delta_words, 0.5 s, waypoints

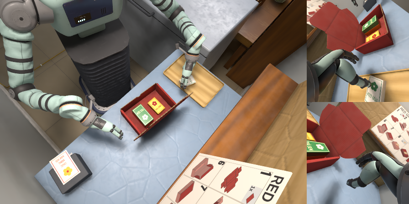R -91 767 155, 33 93 -18, 82 -37 -43, 51, tips 12 7 104, 18 72 105, 3 72 105. L 228 806 438, 9 99 -6, 21 4 98, 67, tips 13 1 105, 18 -79 105, 3 -79 105. Base. Camera 903, 9 93 36, 100 -9 0

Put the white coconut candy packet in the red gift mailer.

R right 0 tipaway 0 open 1t500500500i500500499m500500500 L right 41 down 8 away 29 tipaway 2 ccw 33 tipleft 6 open 1t500500500i500500500m500500500 B500500500
